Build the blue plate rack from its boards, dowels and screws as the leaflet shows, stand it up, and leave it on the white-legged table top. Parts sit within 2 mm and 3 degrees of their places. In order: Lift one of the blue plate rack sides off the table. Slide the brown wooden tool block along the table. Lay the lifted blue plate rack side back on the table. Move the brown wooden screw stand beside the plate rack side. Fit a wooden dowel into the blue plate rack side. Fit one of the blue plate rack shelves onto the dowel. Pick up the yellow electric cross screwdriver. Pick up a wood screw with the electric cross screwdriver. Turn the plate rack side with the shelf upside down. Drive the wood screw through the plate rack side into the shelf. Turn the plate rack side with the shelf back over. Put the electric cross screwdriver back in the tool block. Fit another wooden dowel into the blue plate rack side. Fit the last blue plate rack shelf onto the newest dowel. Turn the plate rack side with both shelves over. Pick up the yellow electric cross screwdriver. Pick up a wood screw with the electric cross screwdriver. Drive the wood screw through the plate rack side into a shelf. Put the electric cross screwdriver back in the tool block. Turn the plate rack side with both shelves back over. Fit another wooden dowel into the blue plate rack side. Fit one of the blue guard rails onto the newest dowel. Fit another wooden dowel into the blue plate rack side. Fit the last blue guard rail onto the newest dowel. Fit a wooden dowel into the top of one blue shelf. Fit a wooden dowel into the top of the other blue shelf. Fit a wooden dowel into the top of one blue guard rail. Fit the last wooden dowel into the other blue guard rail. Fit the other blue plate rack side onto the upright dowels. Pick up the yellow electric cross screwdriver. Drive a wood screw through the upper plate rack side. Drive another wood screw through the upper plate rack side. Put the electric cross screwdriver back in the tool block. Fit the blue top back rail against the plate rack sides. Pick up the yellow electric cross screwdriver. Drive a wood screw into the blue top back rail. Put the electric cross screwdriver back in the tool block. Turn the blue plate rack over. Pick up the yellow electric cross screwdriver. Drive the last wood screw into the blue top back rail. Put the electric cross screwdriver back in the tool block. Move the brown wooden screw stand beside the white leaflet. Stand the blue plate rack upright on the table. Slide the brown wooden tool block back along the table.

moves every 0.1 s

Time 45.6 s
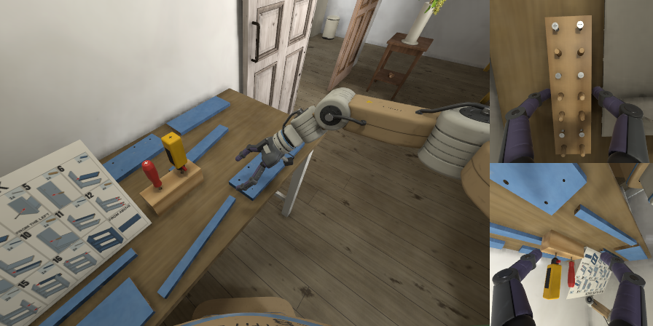C548 R498614343429570497504500400094t500444646i500555646e586550305 L331640298513598516577500436064t500542646i500461647e365547257

Lt500495500i500505500
Lt500495500i500500499
Lt500495500i500499500
Lt500493498i500512498
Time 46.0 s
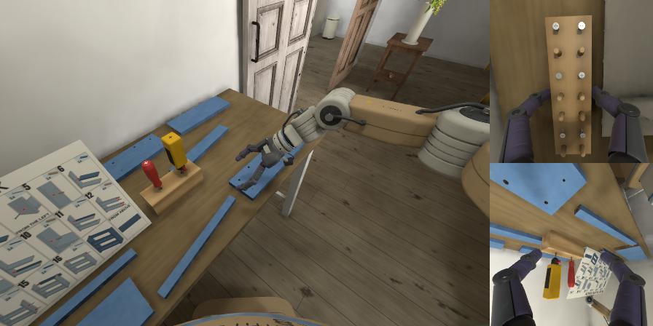C548 R498614343429570497504500400094t500444646i500555646e586550305 L331640298513598516577500436058t500537647i500462646e365547257

Lt500478494i500535490
Lt500465487i500552476
Lt500461484i500556471
Lt500459483i500556470
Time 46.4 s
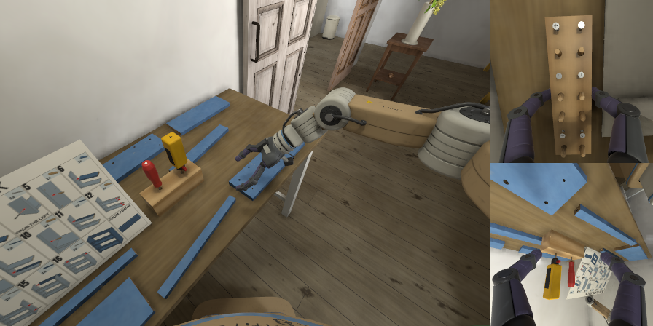C548 R498614343429570497504500400094t500444646i500555646e586550305 L331640298513598516577500436053t500535646i500465646e365547257

L502497498t500460483
hold
hold
L502492498
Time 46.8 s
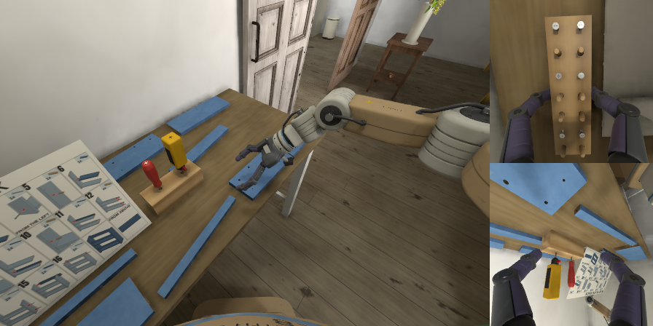C548 R498614343429570497504500400094t500444646i500555646e586550305 L331640298513598516577500436053t500534645i500465646e365547257

L502485498
L503477499
L503471499
L503468498
